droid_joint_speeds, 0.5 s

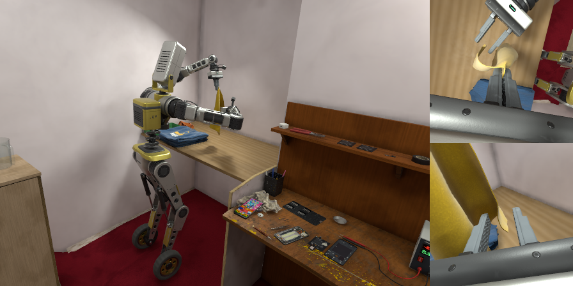R joints 78 48 -82 100 134 -18 -53, 539 -30 1123, 40 90 -17, 91 -41 0, 35. L joints 120 12 -84 55 120 -101 -33, 490 15 1279, 2 -31 -95, -100 -8 0, 2. Torso joints 443. Base. Camera -720 -1420 1492, 61 72 -32, 77 -63 6

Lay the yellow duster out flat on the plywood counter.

[0.03, -0.06, -0.04, -0.04, -0.02, 0.03, 0.04, 0.68, 0.00, 0.01, 0.00, 0.01, 0.00, 0.01, 0.00, 1.00, 0.002, 0.000, 0.000, 0.000]
